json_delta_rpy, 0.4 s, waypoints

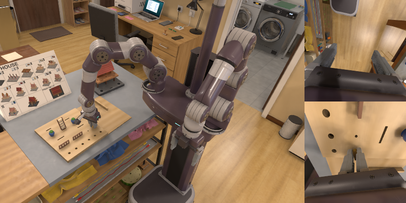R 327 -370 36, -20 -7 -98, 33 -95 0, 12. L 303 204 298, 0 0 -100, 0 100 0, 94. Base. Camera 867 450 1013, -62 -48 -63, -68 73 11

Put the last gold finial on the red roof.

{"right": {"position": {"x": -2.5, "y": -3.7, "z": 40.4}, "rotation": {"roll": 0.7, "pitch": 0.5, "yaw": 0.3}, "grip": 0.00}, "left": {"position": {"x": -0.1, "y": 0.1, "z": 0.0}, "rotation": {"roll": 0.0, "pitch": -0.1, "yaw": 0.0}}, "base": {"forward": 0.1, "left": 0.0, "turn_left": 0.0}}
